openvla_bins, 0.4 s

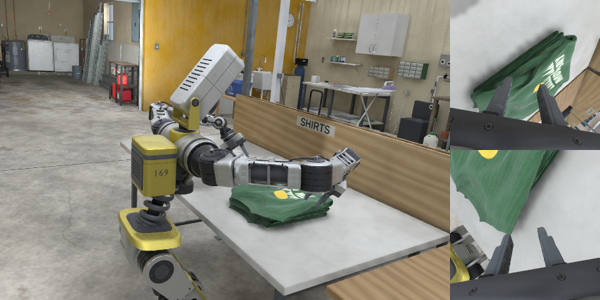R 314 176 1391, -42 70 58, 87 49 4, 39. L 88 51 1768, 53 84 -8, 81 -54 -22, 40. Base. Camera 1465, 8 -96 -27

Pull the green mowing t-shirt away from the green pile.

118 139 125 136 148 171 93 117 139 125 119 167 114 92 128 128 128
